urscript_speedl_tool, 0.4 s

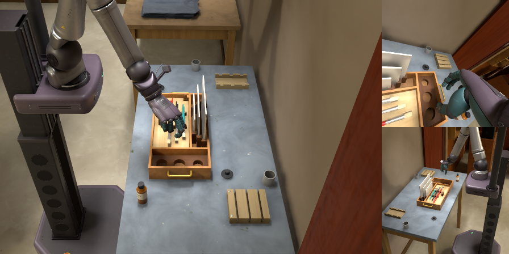R -45 928 1009, 6 100 -1, 77 -5 -64, 40, tips 15 19 124, 24 74 125, 6 74 125, -10 40 66, -22 39 60. Base. Camera 1108, 1 67 74, 100 -2 0

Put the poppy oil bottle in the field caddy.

speedl(in_tool([-0.259, 0.064, 0.054, 0.06, -0.06, 0.83]), a=5)
rq_move(148)
set_thumb([0.000, 0.000, 0.000])
set_index([0.000, 0.000, 0.000])
set_middle([0.000, 0.000, 0.000])
set_ring([0.000, 0.000, 0.000])
set_little([0.000, 0.000, 0.000])
set_base([0.000, 0.000, 0.000])
